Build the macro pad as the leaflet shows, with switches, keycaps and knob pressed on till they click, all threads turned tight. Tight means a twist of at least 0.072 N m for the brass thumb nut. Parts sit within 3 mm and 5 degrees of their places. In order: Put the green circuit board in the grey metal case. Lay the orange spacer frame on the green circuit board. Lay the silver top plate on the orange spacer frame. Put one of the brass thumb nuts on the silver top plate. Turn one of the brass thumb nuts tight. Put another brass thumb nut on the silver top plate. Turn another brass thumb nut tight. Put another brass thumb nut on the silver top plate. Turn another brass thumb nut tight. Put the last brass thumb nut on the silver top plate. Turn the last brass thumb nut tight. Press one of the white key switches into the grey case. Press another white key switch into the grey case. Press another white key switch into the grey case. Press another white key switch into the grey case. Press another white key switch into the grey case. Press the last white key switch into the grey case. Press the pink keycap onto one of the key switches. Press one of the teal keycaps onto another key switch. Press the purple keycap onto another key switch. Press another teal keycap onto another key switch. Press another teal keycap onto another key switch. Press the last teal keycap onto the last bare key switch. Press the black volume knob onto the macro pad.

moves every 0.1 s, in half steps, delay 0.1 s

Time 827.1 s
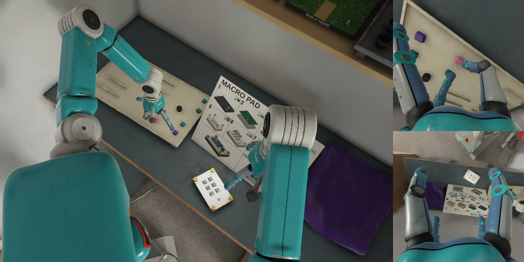C561 R539672316499600500475500597126t500427623i572500623m500572623r428500623e524650253 L471791427501600499430500428021t500517623i596500608m500483623r406500610e427679430

hold
L499498497
hold
hold
L500510500498492499500
L500522500496482499500
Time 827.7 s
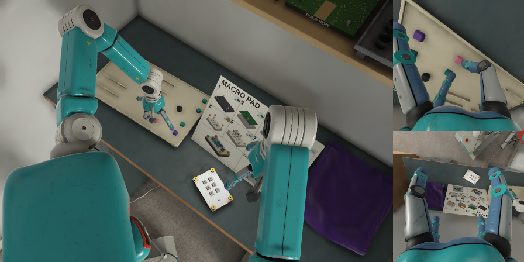C561 R539672316499600500475500597126t500427623i572500623m500572623r428500623e524650253 L471791427500600500431500428021t500517623i596500608m500483623r406500610e427680430

L497532501497476497500
L499536502499474496500e524516503
L498532499499482497500
L500520500
L498510499
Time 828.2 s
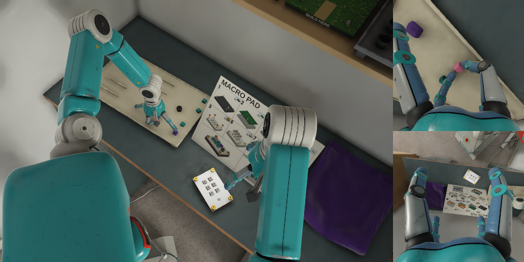C561 R539672316499600500475500597126t500427623i572500623m500572623r428500623e524650253 L471800427503600498445500416021t500517623i596500608m500483623r406500610e432684431

hold
hold
Lt500496500m500503500r498500498
Lm500504500
Lt500495500
Lt500495500m500504500
